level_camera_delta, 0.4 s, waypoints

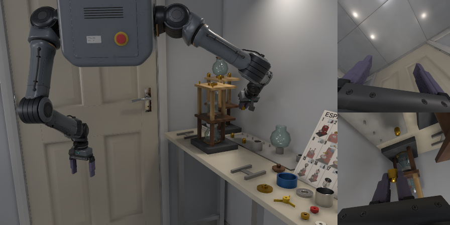R 393 353 1663, -10 64 76, -99 0 -13, 20. L -423 611 1414, 0 100 0, -93 0 37, 94. Base. Camera 1357, 0 22 97, 100 2 0

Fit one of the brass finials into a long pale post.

R477386490500512500480 L500500500 B500500500
